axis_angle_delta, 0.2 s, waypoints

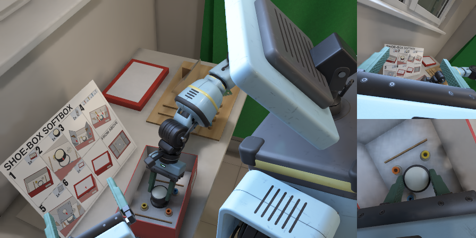R 436 96 48, -4 43 -90, 99 11 1, 54. L 332 423 472, 89 -45 -7, -43 -87 24, 110. Base. Camera -24 625 1027, 43 -59 -69, -81 -59 0

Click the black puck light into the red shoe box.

right position: 0.0 -0.1 -0.1; rotation: 0.82 0.57 0.02 0.5; gripper: 4.4
left position: 0.0 0.0 0.0
base: 0.0 0.0 0.0
